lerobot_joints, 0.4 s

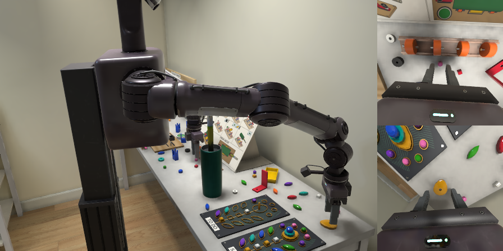R joints 87 12 -127 46 -59 23 -31, 622 -190 845, 0 0 -100, 31 95 0, 55. L joints 89 93 -125 122 -58 -18 -55, 277 381 840, 0 0 -100, 20 -98 0, 28. Torso joints 780. Base. Camera 96 -957 1460, 11 94 -33, 99 -13 -5
{"right_j1.pos": 86.8, "right_j2.pos": 12.3, "right_j3.pos": -126.7, "right_j4.pos": 45.9, "right_j5.pos": -59.2, "right_j6.pos": 22.5, "right_j7.pos": -31.1, "right_grip.pos": 50, "left_j1.pos": 89.5, "left_j2.pos": 93.1, "left_j3.pos": -125.5, "left_j4.pos": 122.1, "left_j5.pos": -58.0, "left_j6.pos": -18.2, "left_j7.pos": -54.5, "left_grip.pos": 25, "t1.pos": 780.5, "forward.pos": 0.0, "left.pos": 0.0, "turn_left.pos": 0.0}

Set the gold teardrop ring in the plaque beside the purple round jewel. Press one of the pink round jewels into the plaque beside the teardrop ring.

{"right_j1.pos": 85.4, "right_j2.pos": 11.3, "right_j3.pos": -126.3, "right_j4.pos": 43.2, "right_j5.pos": -59.2, "right_j6.pos": 22.5, "right_j7.pos": -32.4, "right_grip.pos": 50, "left_j1.pos": 89.5, "left_j2.pos": 93.1, "left_j3.pos": -125.5, "left_j4.pos": 122.1, "left_j5.pos": -58.0, "left_j6.pos": -18.2, "left_j7.pos": -54.5, "left_grip.pos": 25, "t1.pos": 779.8, "forward.pos": 0.0, "left.pos": 0.1, "turn_left.pos": 0.0}
